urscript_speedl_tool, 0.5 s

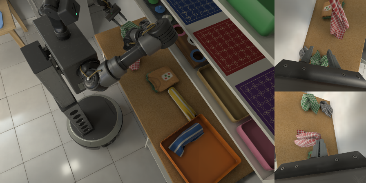R 44 1066 845, 25 76 60, 71 -57 42, 2. L -76 1064 1052, 66 74 -15, -72 55 -42, 46. Base. Camera 2175, 2 90 44, 100 -2 0

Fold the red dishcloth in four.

speedl(in_tool([0.048, 0.022, -0.024, 0.22, -0.03, 0.11]), a=5) # right
rq_move(255) # right
speedl(in_tool([-0.042, -0.004, -0.042, -0.26, 0.24, -0.17]), a=5) # left
rq_move(141) # left
set_base([0.000, 0.000, 0.000])
